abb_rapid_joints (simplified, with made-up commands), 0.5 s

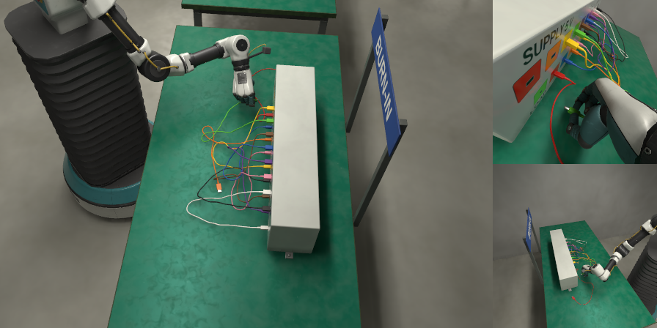R joints 14 28 74 -12 -99 128, 382 -562 39, 20 -19 -96, -68 -74 0, 0, tips 18 35 105, 19 53 108, 7 45 63, -10 44 56, -22 42 51. Torso joints 386. Base. Camera -431 -1444 1344, 38 43 -82, 77 -64 3
MoveAbsJ [14.0,27.6,73.9,-12.4,-98.6,127.9], v10, fine, tool0;
g_MoveTo 0.0;
Set_thumb [17.8,35.1,105.5];
Set_index [19.0,52.7,107.7];
Set_middle [6.6,44.8,62.7];
Set_ring [-9.9,43.6,55.7];
Set_little [-21.7,41.7,50.7];
Set_torso [385.7];
Set_base [0.0,0.0,0.0];

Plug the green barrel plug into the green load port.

MoveAbsJ [13.8,28.3,73.6,-11.6,-98.3,128.4], v20, fine, tool0;
Set_thumb [19.7,44.3,100.7];
Set_index [22.2,38.9,98.9];
Set_middle [6.6,45.8,60.8];
Set_ring [-10.1,44.1,54.6];
Set_little [-21.7,42.7,49.7];
